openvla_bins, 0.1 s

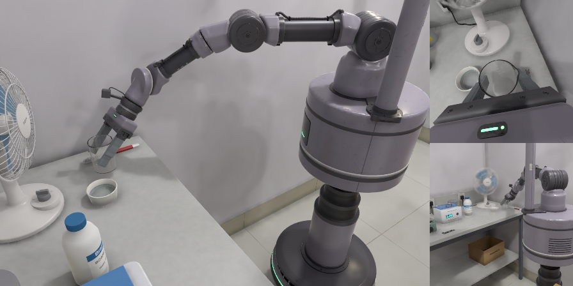R -345 37 997, -56 83 5, -59 -43 68, 73. Camera 1433, -1 -84 -54

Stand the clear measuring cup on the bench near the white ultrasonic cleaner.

128 122 124 128 128 128 128
